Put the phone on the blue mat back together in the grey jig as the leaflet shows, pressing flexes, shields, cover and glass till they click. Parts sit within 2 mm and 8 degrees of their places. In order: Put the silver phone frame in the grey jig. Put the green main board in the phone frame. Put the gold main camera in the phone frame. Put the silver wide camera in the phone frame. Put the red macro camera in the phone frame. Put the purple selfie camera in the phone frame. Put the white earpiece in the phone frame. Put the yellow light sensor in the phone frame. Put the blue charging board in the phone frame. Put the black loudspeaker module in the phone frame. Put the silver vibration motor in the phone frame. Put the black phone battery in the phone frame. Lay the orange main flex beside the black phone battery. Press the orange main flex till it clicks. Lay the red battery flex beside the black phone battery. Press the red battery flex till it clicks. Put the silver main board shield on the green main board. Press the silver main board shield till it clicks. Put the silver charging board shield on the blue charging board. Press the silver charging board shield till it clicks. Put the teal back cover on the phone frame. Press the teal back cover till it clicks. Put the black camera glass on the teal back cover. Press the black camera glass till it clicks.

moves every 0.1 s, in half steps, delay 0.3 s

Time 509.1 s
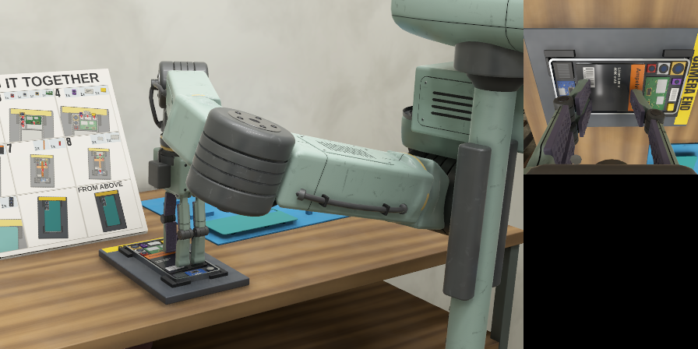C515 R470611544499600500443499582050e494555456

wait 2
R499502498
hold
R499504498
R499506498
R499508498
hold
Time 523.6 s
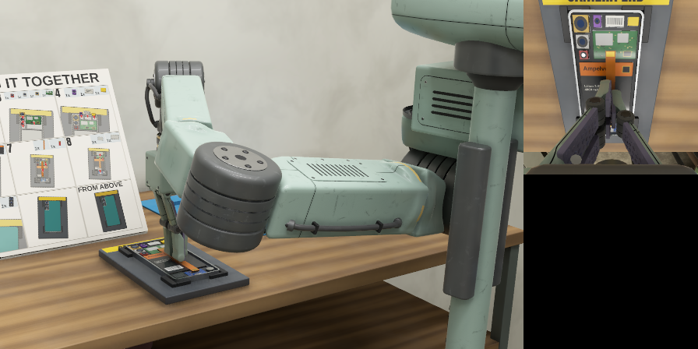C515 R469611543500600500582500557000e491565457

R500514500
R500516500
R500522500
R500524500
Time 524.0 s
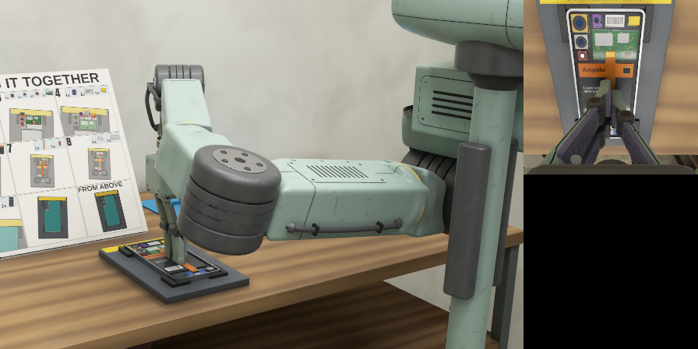C515 R469612543500600500582500557000e491565457

R500528500
R500530500
R500532500
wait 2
R500518500
R501502502
R505480512
R512456529500500500515
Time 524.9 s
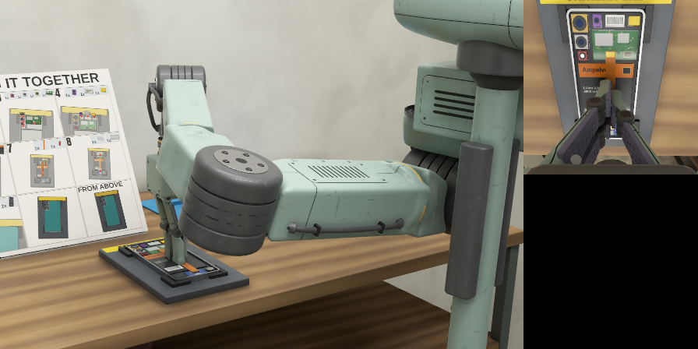C515 R469612543499600500582501557000e491566457

R524452559
R534470584
R540484600
R540492600
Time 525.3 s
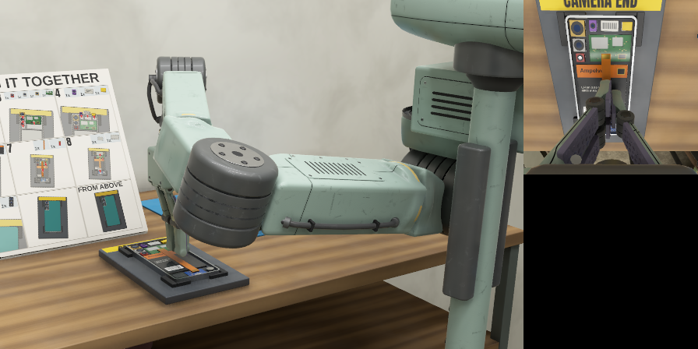C515 R470608546500600500582500557000e489563459

R540496600502498499500e467474594
R540498600
R541500601
R541500601
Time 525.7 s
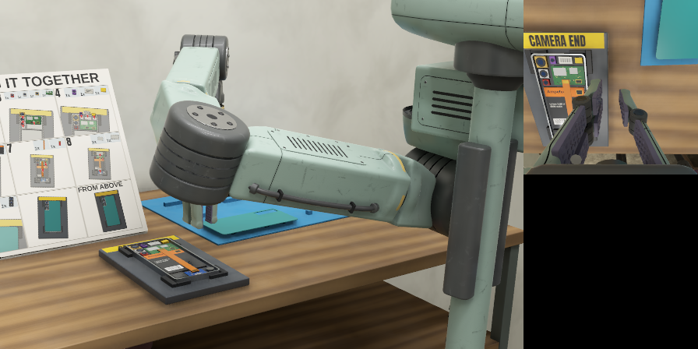C515 R478603565500600499582501557021e481557476

R541502601
R541500601
R540500600
R540500600501498502500
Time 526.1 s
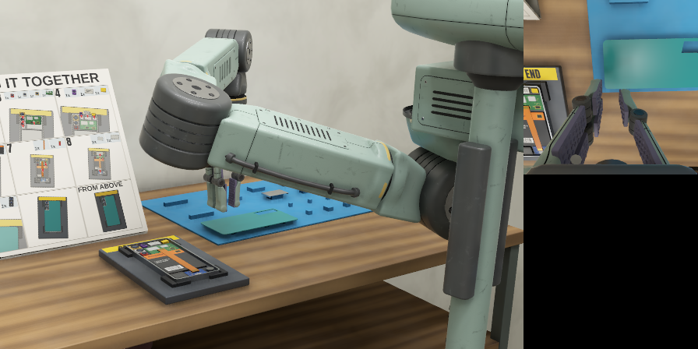C515 R486603586500600499582500558021e475552497

R540502600
R540500600
R540500600
R540500600
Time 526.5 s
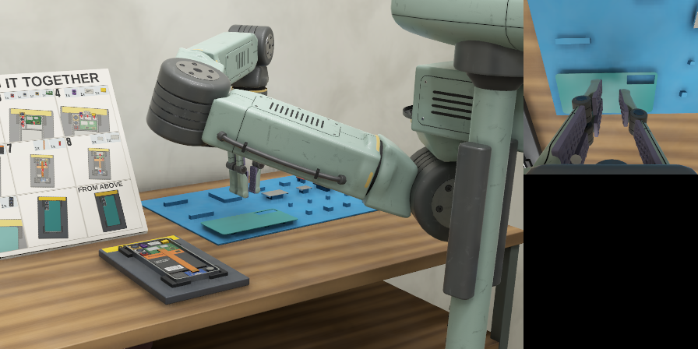C515 R495603608500600499581500558021e475550520

R541500601
R539500598
R540502600503498500500
R540502600
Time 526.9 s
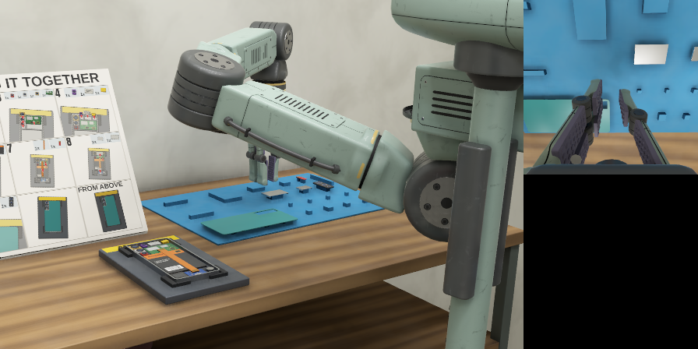C515 R504603629500600499581500559021e480550542

R539504598
R535506594
R534510587
R529514575
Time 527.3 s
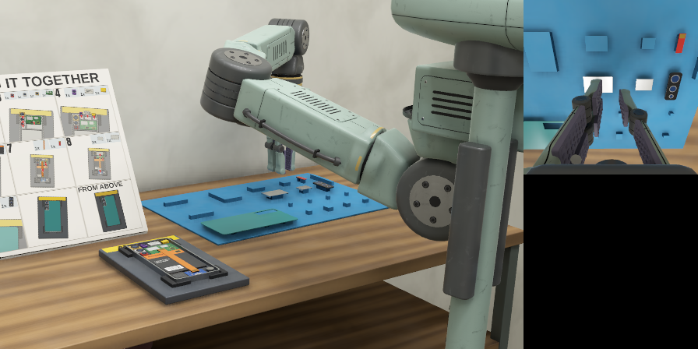C515 R512603650500600499580500559021e491552563

R522518560
R516522547
R508524528
R503522513
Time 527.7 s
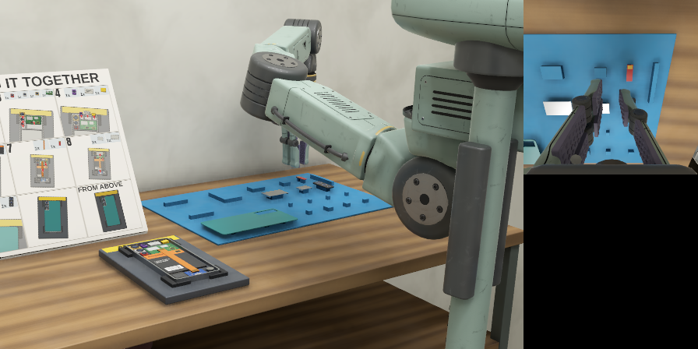C515 R520605668500600499580500559021e506555580

R498514504500498500500
hold
hold
hold
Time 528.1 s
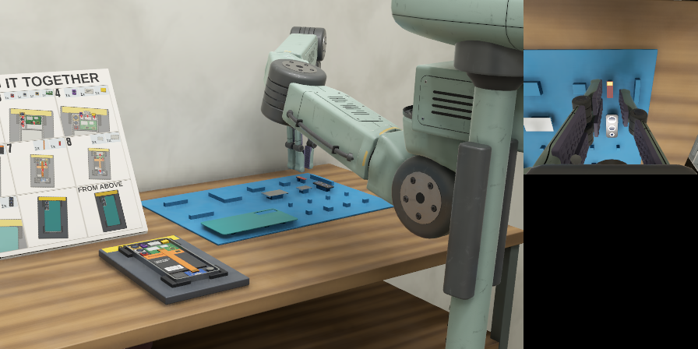C515 R522609675500600500580500559021e512558586

hold
R500512497500502500500
R500522494
R502524496
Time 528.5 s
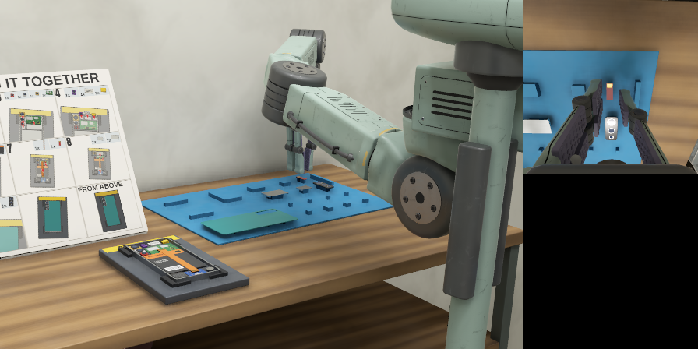C515 R522610675500600500580500560021e512559586

R500518500
R500512500
hold
hold
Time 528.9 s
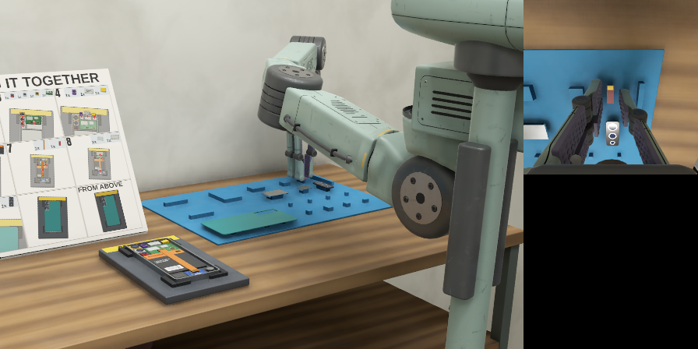C515 R522614674500600500581500559021e511560585

hold
R500500500500500500487
hold
hold
hold
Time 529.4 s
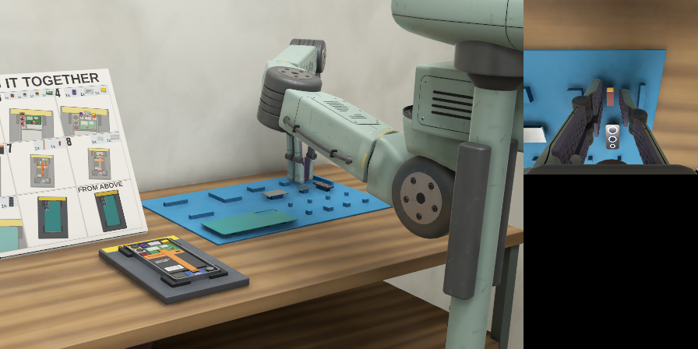C515 R522615674500600500580500559021e510561585

hold
hold
R500500500500500500497
hold
hold
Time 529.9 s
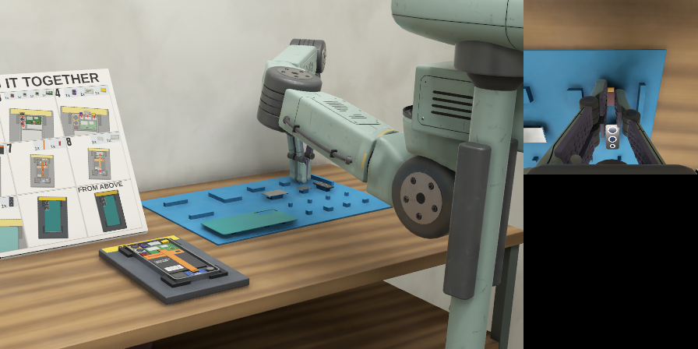C515 R522615674500600500580500559009e510561585

hold
hold
R500486500
R497470497
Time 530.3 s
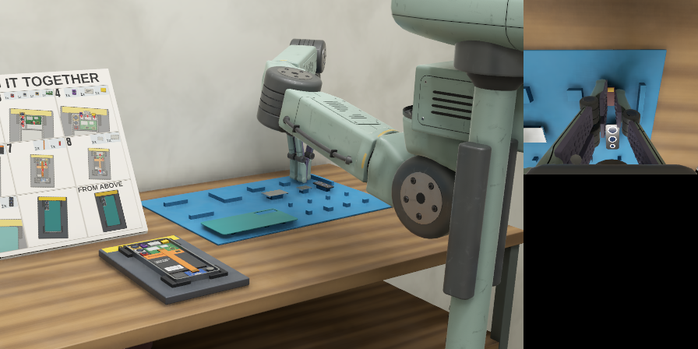C515 R522615674500600500580500559008e510561585

R490458479
R479454457
R467462431
R460474416500502500500
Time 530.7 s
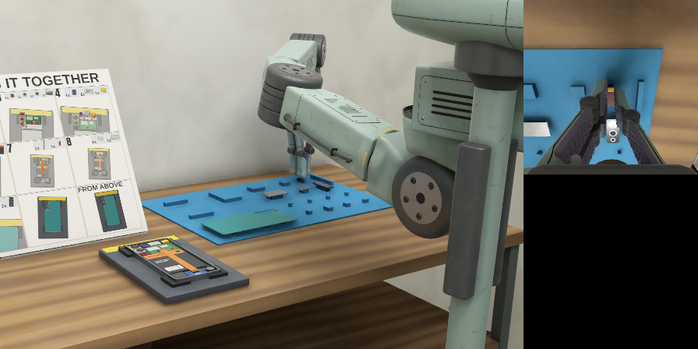C515 R522611674500600500581500559008e511559585

R457486406
R457492403e432480408
R454496400
R454498400
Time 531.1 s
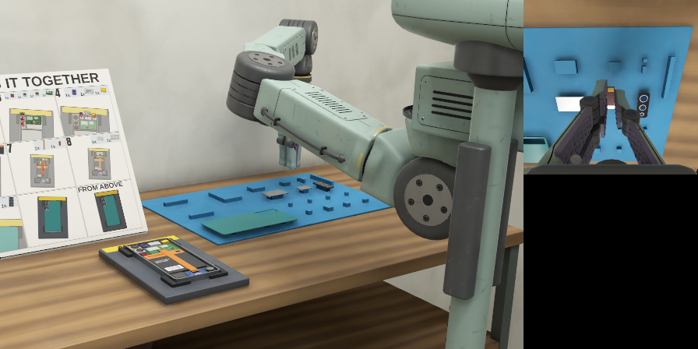C515 R515604659499600501581500559008e498554573

R454500403
R454502403
R454500400
R454500400499502498500
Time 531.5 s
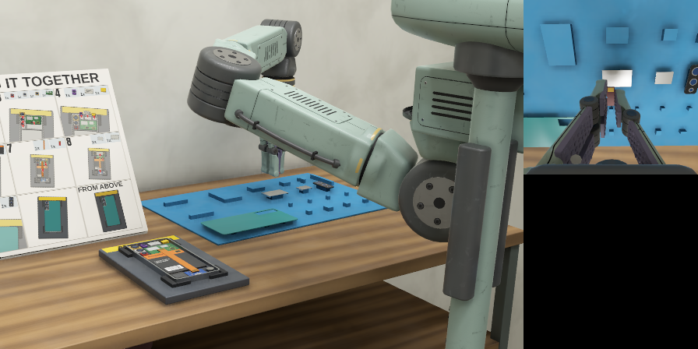C515 R506603638499600501581500559008e485550553

R453500401
R454502403
R456500401
R457500403
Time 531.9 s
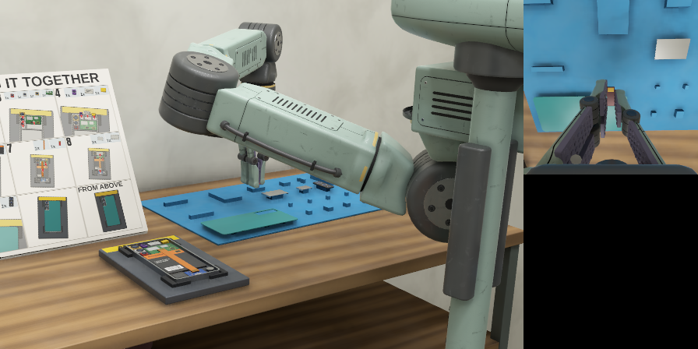C515 R496603617500600501581500558008e477550532

R455500404
R453502401
R454502403497502500500
R454502403e518510404
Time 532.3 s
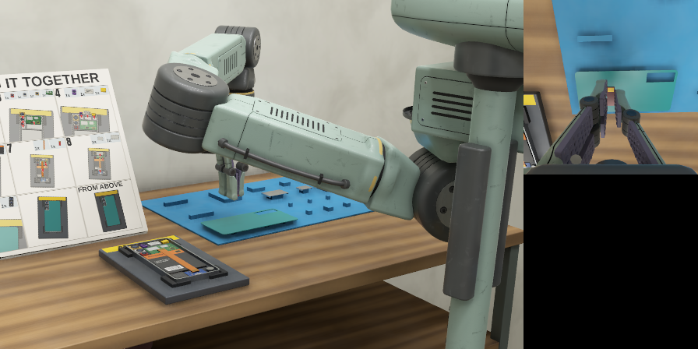C515 R487603596500600501581500558008e475551510

R457502406e523508410
R456506408e526514413
R461510417e526516423
R466514429
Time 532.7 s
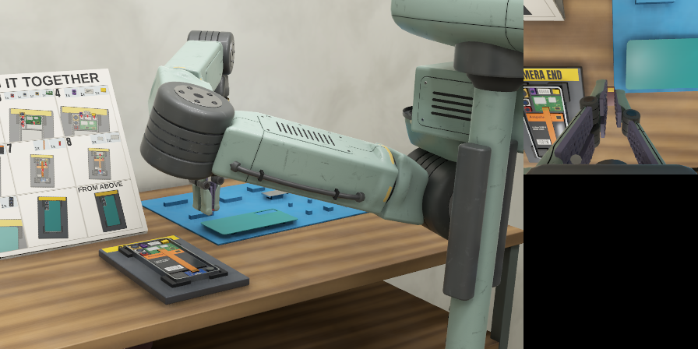C515 R477603576500600500582500557008e477554489

R474518441
R481522456
R489522475
R494522490500500500500
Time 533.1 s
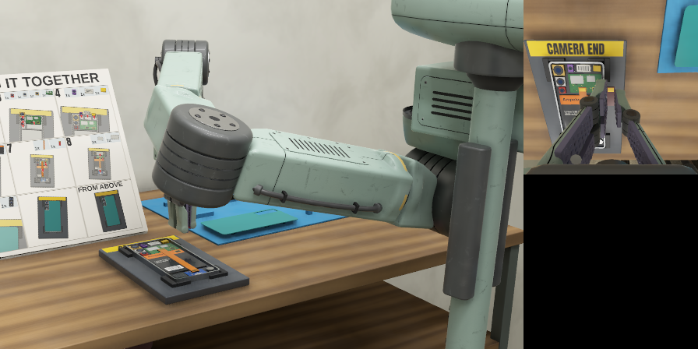C515 R469605559500600500582500557008e483558472

R499514498
hold
hold
hold
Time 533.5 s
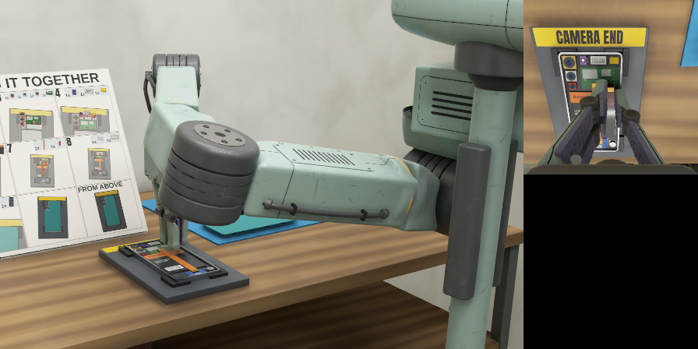C515 R467610554500600500582500557008e485561466

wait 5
R500502500
hold
R500502500
R500502500501500502500
hold
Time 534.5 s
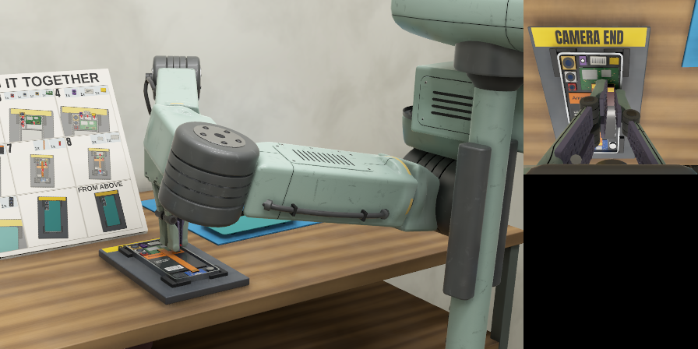C515 R467610554500600500582500557008e485561466

hold
hold
hold
hold
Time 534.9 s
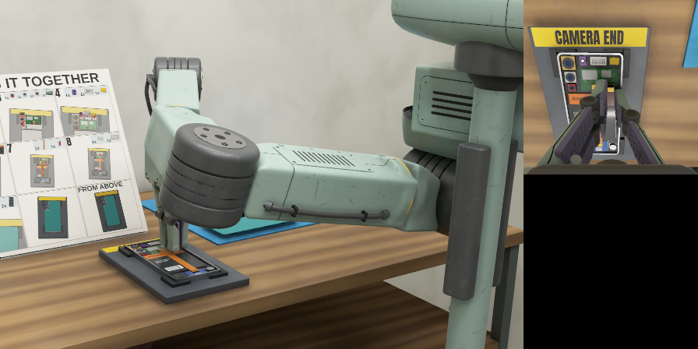C515 R467611554499600501582500557008e485562466

R500500500500500500506
hold
hold
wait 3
R500498500
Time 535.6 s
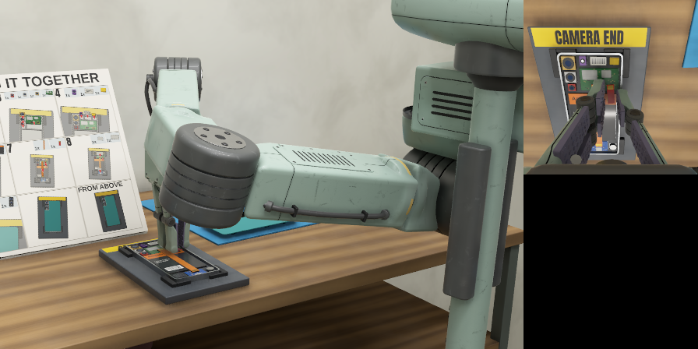C515 R467611554499600501582500557014e485562466

hold
R500498500
R500498500
R497498500499492498500
R496500501499486498486
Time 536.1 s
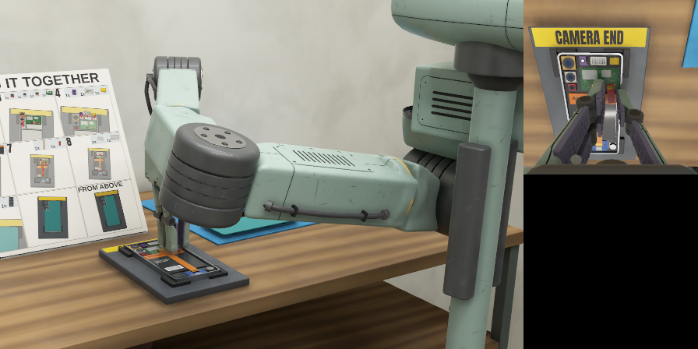C515 R467610554499600501582500557014e485561466

R496500501
hold
hold
R500502500
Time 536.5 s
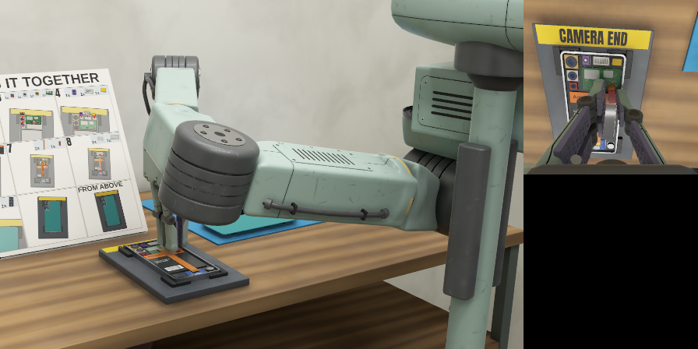C515 R467610554500600500579500562011e485561466

R500504500
R500508500
R500508500
R500506500
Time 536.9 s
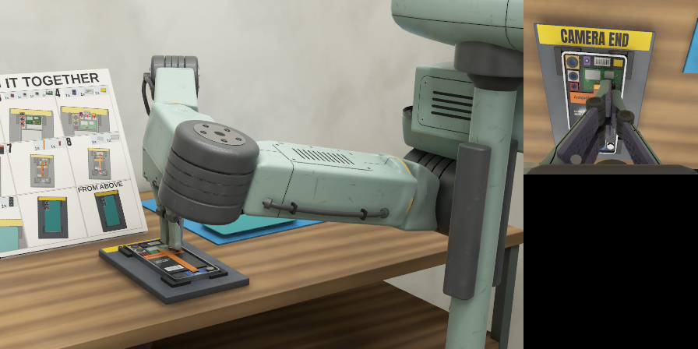C515 R467610554500600500578500562000e485561467

R500504500
hold
R500502500500504500500
R500502500500506500500
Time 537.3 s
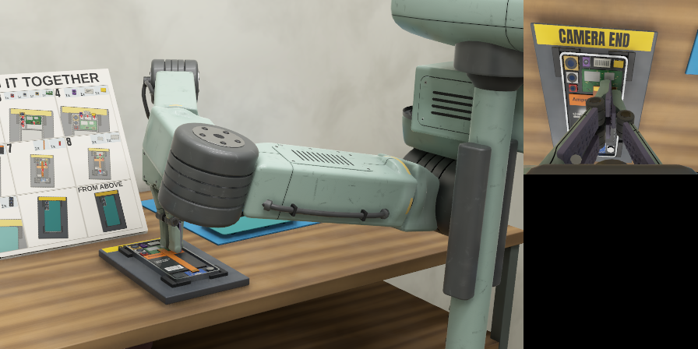C515 R467612554500600500578500562000e485561466

R500502500500508500500
R500502500500508500500
R500502500500506500500
hold
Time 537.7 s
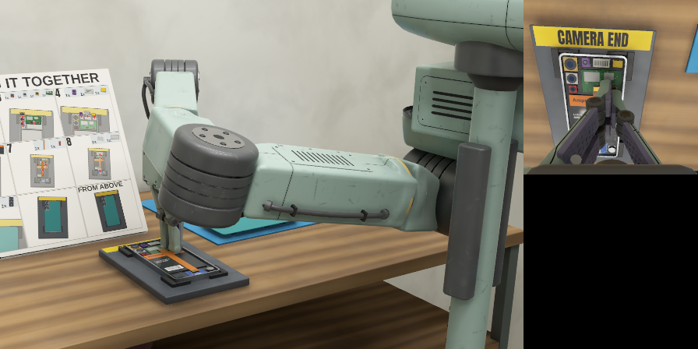C515 R467612554500600500580500560000e485562466

R500506500
R500512500
R500516500
R500518500
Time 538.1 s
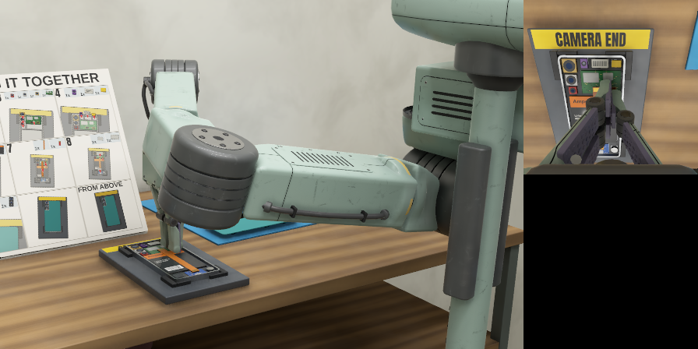C515 R467612554500600500582500557000e485562466

R500520500
R500524500
R500526500
R500528500
R500530500
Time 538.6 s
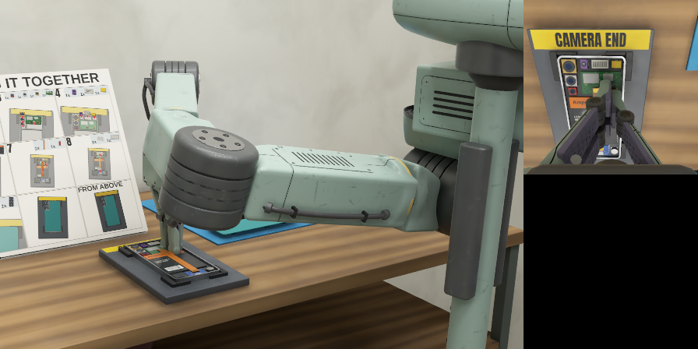C515 R467612554499600501582500557000e485562466

R500532500
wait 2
R500520500
R500508500
R500496500
R498486501500500500540
R483484504500500500540
R467488507500500500540
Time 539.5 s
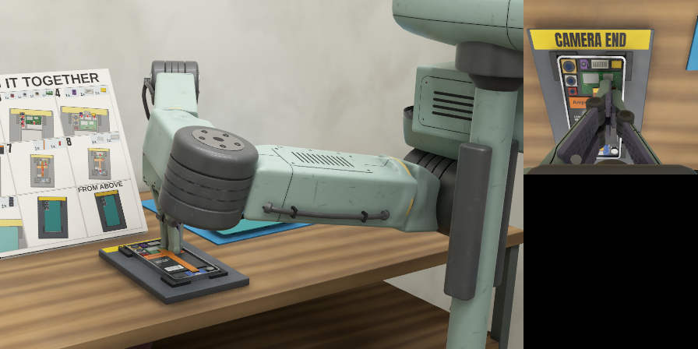C515 R467612554500600500582500557000e485562466

R457498511500500500540
R455502512500500500540
R461504510500500500540
R474504506500500500535
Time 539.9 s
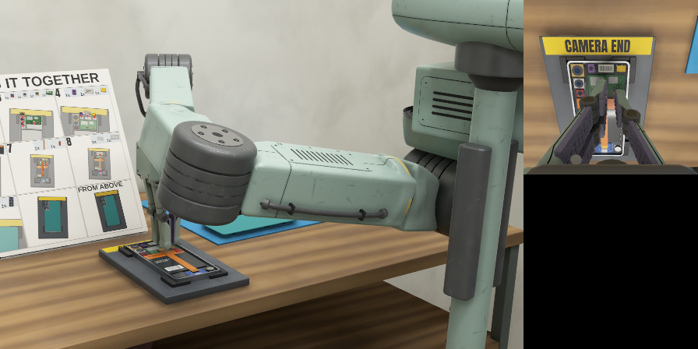C515 R463609555500600500582500557013e484561468

R486502502
hold
hold
hold
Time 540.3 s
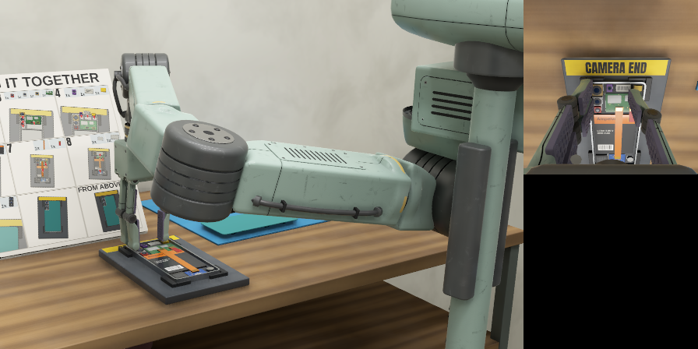C515 R455610557501600500582499557049e482562472

hold
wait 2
R501504502
R501506502498500501500
R501506502
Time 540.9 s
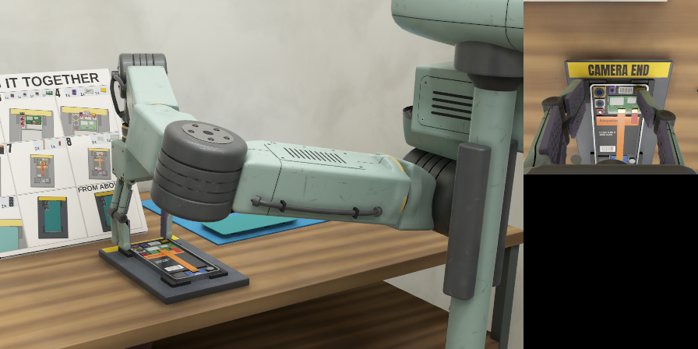C515 R455610557500600500582500557066e482562472

R500504500
R500506500
R500506500
R500506500
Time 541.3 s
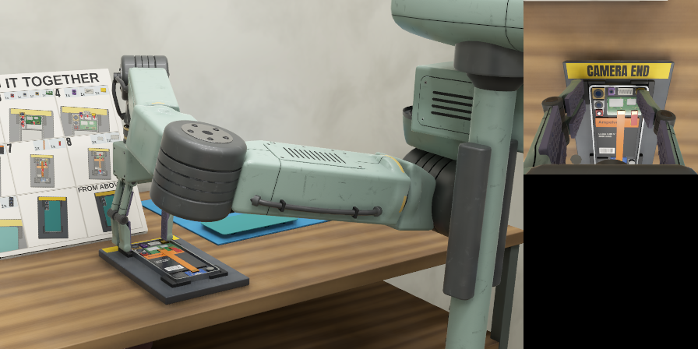C515 R455611557500600500582501557066e481562472

R500506500
R500508500
R500510500
R499510498
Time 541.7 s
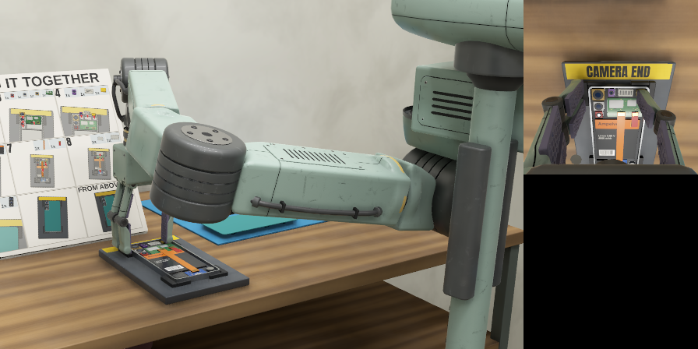C515 R455612557500600500582500557066e481562472

R499512498
hold
hold
hold
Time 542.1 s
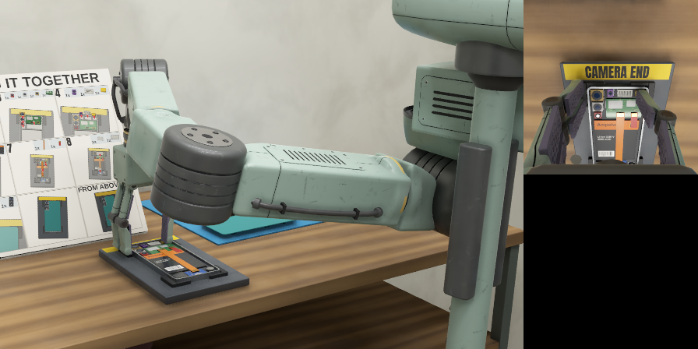C515 R455612557500600500582499557066e481563472

R497508497
R499500498
R500490500
R512484508
R524482516
R531490521
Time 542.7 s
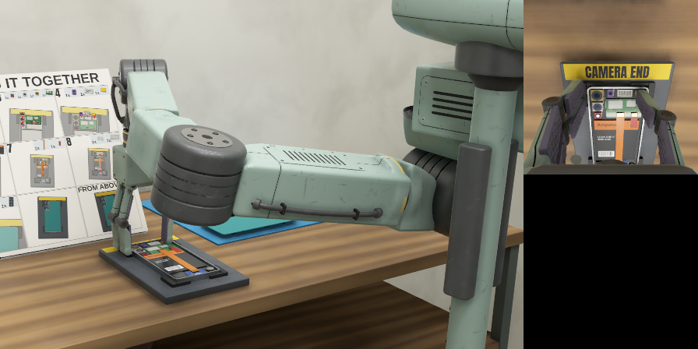C515 R455612557501600500582499557066e482563472

R528496521
R521500516
R516500510
R510500505502500499500
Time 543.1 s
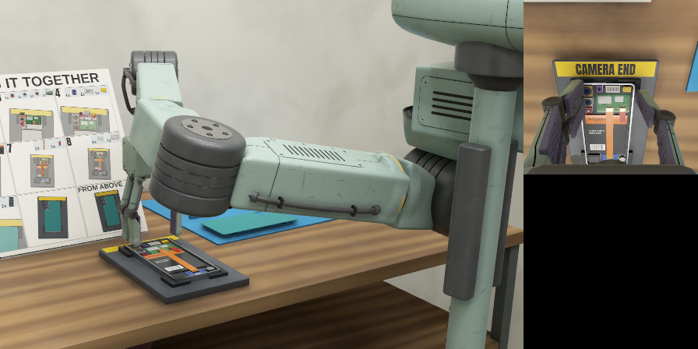C515 R459609560500600500582500557066e481561474

hold
R500500500
hold
hold
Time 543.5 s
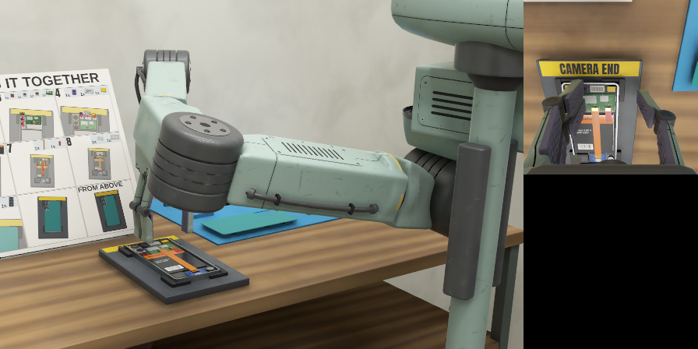C515 R463609563500600500582500557066e480560475

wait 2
R501488504
R505474509
R519472531
R532480557500500500493
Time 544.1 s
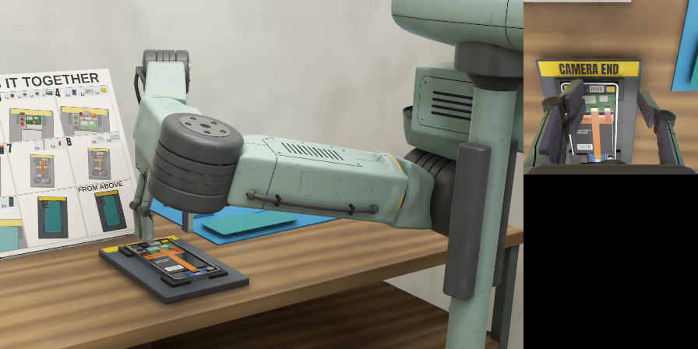C515 R463609563500600500582500557066e480560475

R543488579
R551492594
R553496597500498500500
R554498598
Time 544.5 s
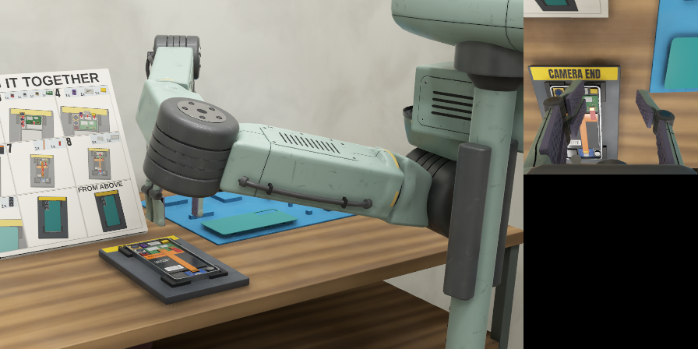C515 R467604571500600500582500557061e479557481

R552498595500498500500
R552500595
R554500598e503486597
R555500595503498500500
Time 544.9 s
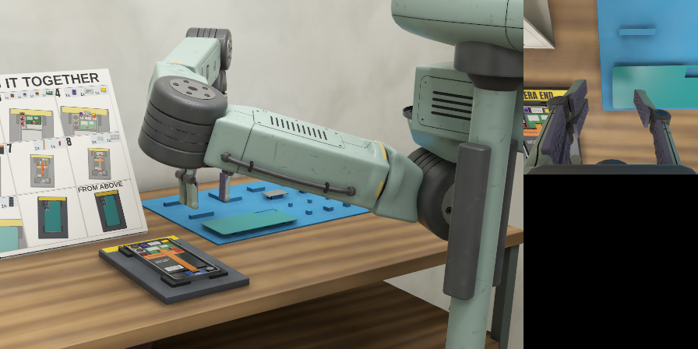C515 R478603591500600499581500558059e475554500

R555500595
R551502594
R552504595500498500500
R552504592
